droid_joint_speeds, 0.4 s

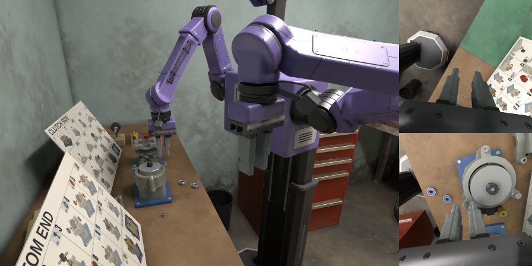R joints 161 -8 15 121 15 -45 134, 413 -140 160, 0 0 -100, 95 -30 0, 17. L joints 153 68 49 112 -21 -125 -4, 420 329 318, 0 0 -100, 100 7 0, 26. Torso joints 784. Base. Camera 718 639 534, -48 -81 -34, -86 51 -1

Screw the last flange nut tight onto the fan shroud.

[-0.18, 0.24, 0.26, -0.18, -0.50, -0.16, -1.00, 0.76, 0.01, 0.01, 0.00, 0.01, 0.00, -0.01, 0.01, 0.73, 0.000, 0.000, 0.000, 0.000]
